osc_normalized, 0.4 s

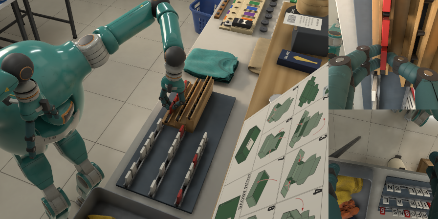R 304 -109 250, -1 0 -100, -59 81 1, 126, tips 0 -75 146, 12 74 147, -12 74 147. L 363 373 67, -3 -1 -100, 93 37 -3, 3, tips 0 11 145, 12 -9 147, -12 -9 147. Camera 992 -318 963, -50 51 -70, 72 70 0

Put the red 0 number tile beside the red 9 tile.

[0.000, 0.000, 0.000, 0.000, 0.000, 0.000, -1.00, 0.000, 0.000, 0.000, 0.000, 0.000, 0.000, 0.000, 0.000, 0.000, 0.000, 0.000, 0.008, 0.000, 0.000, 0.000, 0.82, 0.000, 0.082, 0.022, 0.000, -0.068, 0.018, 0.000, -0.072, 0.018]
